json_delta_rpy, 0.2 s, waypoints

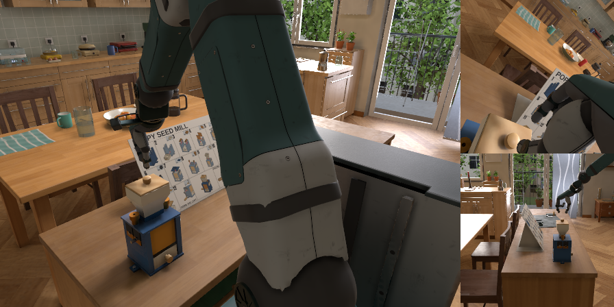R -115 -555 1114, -2 -1 -100, -31 -95 1, 16, tips 15 25 124, 15 69 126, 6 43 73. Base. Camera 276 115 1474, -66 -62 -42, -69 73 1

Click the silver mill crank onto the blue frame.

{"arm": {"position": {"x": 0.0, "y": 0.0, "z": 11.9}, "rotation": {"roll": 0.2, "pitch": 0.0, "yaw": 0.0}, "thumb": {"thumb_x": 0.1, "thumb_y": -0.2, "thumb_z": 0.0}, "index": {"index_x": -0.1, "index_y": -0.2, "index_z": -0.1}, "middle": {"middle_x": 0.1, "middle_y": 0.1, "middle_z": 0.6}}, "base": {"forward": 0.1, "left": 0.0, "turn_left": 0.0}}
